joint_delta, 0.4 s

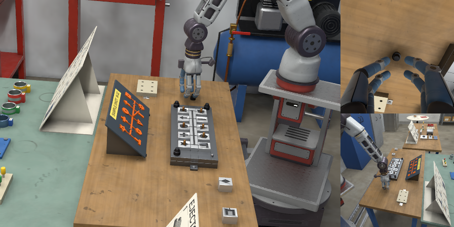R joints 54 30 124 0 27 -91, 552 -364 35, 0 0 -100, 80 61 0, 31, tips 18 -23 147, 18 24 147, -18 23 147, -18 -24 147. Torso joints 396. Base. Camera 2455 261 967, -83 -30 -46, -38 92 8

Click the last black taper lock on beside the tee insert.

R500513502500485500482t500510500i500491500m500490500r500508500 B500500500
